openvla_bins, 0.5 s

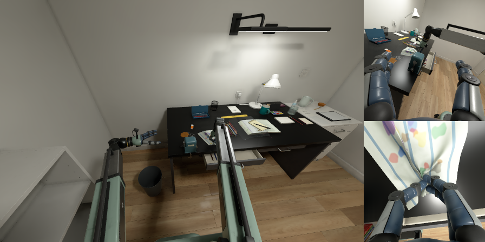R 279 174 1054, 3 69 73, 100 -5 1, 0, tips 0 -4 145, 12 4 148, -12 10 145. L -167 106 800, 94 -14 30, 33 34 -88, 126, tips 0 75 145, 12 -74 147, -12 -74 147. Camera 1535, 0 -80 -60

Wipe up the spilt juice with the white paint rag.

124 97 114 140 129 127 0 128 125 130 128 131 129 128 129 129 128 128 128 128 128 128 255 128 128 128 128 128 128 128 128 128
